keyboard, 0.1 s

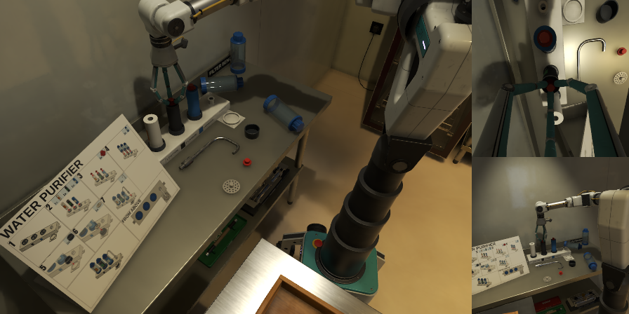R -213 705 891, -1 100 0, 29 0 -96, 17, tips 0 -13 199, 14 8 199, -12 8 199. Base. Camera 884, 0 74 67, 100 0 0

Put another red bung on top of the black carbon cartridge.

> r1 w1 x15
